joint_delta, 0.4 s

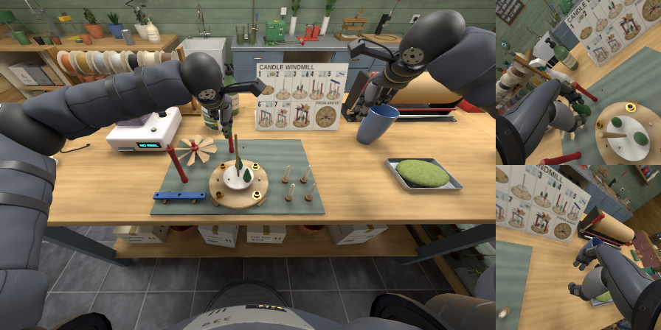R joints 104 64 -82 106 66 -95 67, 548 -358 260, 0 0 -100, 87 -50 0, 35, tips 15 22 124, 24 72 125, 6 72 125, -10 41 66, -21 39 59. L joints 96 27 -81 105 61 -89 72, 555 41 214, 3 0 -100, -100 7 -3, 18, tips 15 -31 124, 24 -64 125, 6 -63 126, -10 -41 61, -22 -40 56. Torso joints 714. Base. Head -3 49. Camera 128 -3 523, 66 -3 -75, -5 -100 0

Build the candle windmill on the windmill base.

R499499499500499501501501t500500500i500500500m500500500r500500500l500500500 L474491456644462372751485t501496499i500502500m500502499r500500500l500500500 B500500500 E499500
